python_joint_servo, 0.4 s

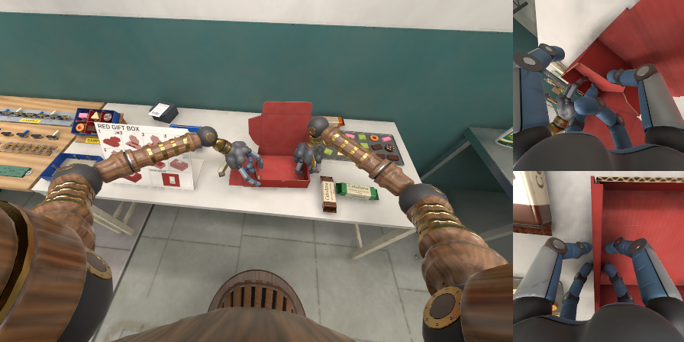R joints 41 55 -87 86 55 -91 -5, 710 -190 871, 0 -1 -100, 66 75 -1, 43, tips 0 -32 179, 31 0 179, -1 31 178, -32 0 179. L joints 54 63 -104 99 95 -48 -51, 646 49 936, 5 -71 -71, -5 70 -71, 31, tips 0 35 177, 89 0 179, 0 -15 179, 26 0 114. Torso joints 449. Base. Head 5 55. Camera 104 8 1683, 57 5 -82, 9 -100 0
right.servo_j([0.710, 0.967, -1.510, 1.493, 0.961, -1.581, -0.091])
right.gripper.move(0.043)
right.move_thumb(0.000, -0.032, 0.179)
right.move_index(0.031, 0.000, 0.179)
right.move_middle(-0.001, 0.031, 0.178)
right.move_ring(-0.032, 0.000, 0.179)
left.servo_j([0.943, 1.101, -1.814, 1.725, 1.656, -0.840, -0.894])
left.gripper.move(0.031)
left.move_thumb(0.000, 0.035, 0.177)
left.move_index(0.089, 0.000, 0.179)
left.move_middle(0.000, -0.015, 0.179)
left.move_ring(0.026, 0.000, 0.114)
torso.move(0.449)
base.move(0.000, 0.000, 0.000)
head.move(0.086, 0.961)

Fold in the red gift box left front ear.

right.servo_j([0.699, 0.961, -1.529, 1.475, 0.933, -1.569, -0.083])
right.gripper.move(0.052)
right.move_index(0.035, 0.004, 0.182)
right.move_middle(0.005, 0.040, 0.183)
right.move_ring(-0.032, -0.001, 0.179)
left.servo_j([0.937, 1.100, -1.810, 1.718, 1.658, -0.842, -0.896])
left.gripper.move(0.029)
left.move_thumb(0.000, 0.033, 0.181)
left.move_index(0.090, 0.000, 0.179)
torso.move(0.448)
base.move(0.000, 0.000, 0.001)
head.move(0.085, 0.961)
